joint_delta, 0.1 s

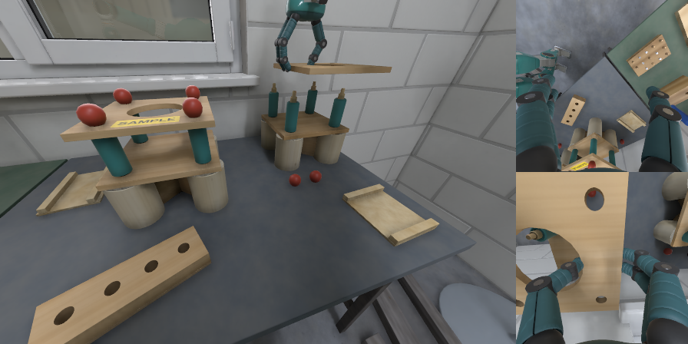R joints 75 86 -55 77 97 -95 -53, 483 -494 283, 1 2 -100, 45 90 2, 49, tips 0 -33 145, 12 33 146, -12 33 146. L joints 110 88 -95 108 -72 82 61, 429 331 294, 0 0 -100, 94 34 0, 126, tips 0 75 146, 12 -74 147, -12 -74 147. Torso joints 475. Base. Head -43 34. Camera 173 -61 305, 60 -56 -57, -68 -73 0

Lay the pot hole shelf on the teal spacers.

R507484497481489495496485t500539484i500467490m500467490 L499499500498500500499500t500500500i500501500m500500500 E501500
